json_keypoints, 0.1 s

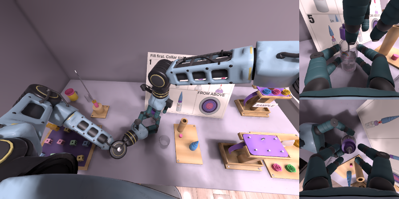R 402 67 108, 1 0 -100, 93 -36 1, 40, tips 19 -28 131, 19 28 131, -19 23 130, -19 -22 130. L 406 85 47, 89 -44 -15, -44 -90 0, 33, tips 19 24 131, 19 -25 131, -19 -26 131, -19 25 130. Base. Head 17 52. Camera 125 23 559, 59 18 -79, 29 -96 0
{"right": {"points": [401.4, 67.5, 227.5, 374.2, 77.9, 107.4, 429.9, 56.2, 107.8], "thumb": [18.7, -28.2, 130.7], "index": [18.6, 27.7, 130.8], "middle": [-18.6, 22.5, 129.9], "ring": [-18.6, -22.4, 130.0]}, "left": {"points": [299.8, 138.2, 64.3, 394.4, 61.7, 46.6, 417.9, 109.2, 46.6], "thumb": [19.0, 23.9, 131.2], "index": [18.6, -25.3, 131.3], "middle": [-18.6, -26.1, 130.7], "ring": [-18.6, 25.1, 130.4]}, "base": [0.0, 0.0, 0.000], "head": [0.295, 0.905]}

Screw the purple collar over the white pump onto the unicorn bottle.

{"right": {"points": [401.0, 68.1, 247.1, 375.7, 77.7, 126.9, 428.5, 57.7, 127.4], "thumb": [18.5, -25.6, 130.8], "index": [18.6, 24.7, 130.8], "middle": [-18.6, 23.4, 130.9], "ring": [-18.6, -23.7, 131.1]}, "left": {"points": [300.0, 138.8, 63.5, 398.0, 69.3, 45.2, 414.9, 103.8, 45.2], "thumb": [18.7, 5.0, 125.2], "index": [17.6, 5.8, 118.9], "middle": [-19.6, 7.9, 114.8], "ring": [-19.6, -7.8, 115.5]}, "base": [0.0, -0.1, 0.000]}
